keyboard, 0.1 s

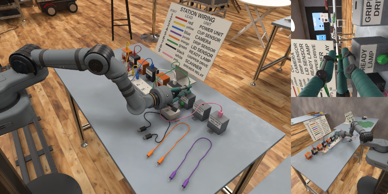R 207 584 804, 82 13 56, 29 75 -59, 17. Base. Camera 694, 0 62 78, 100 0 0

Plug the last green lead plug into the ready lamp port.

> f4 s1 i1 x17
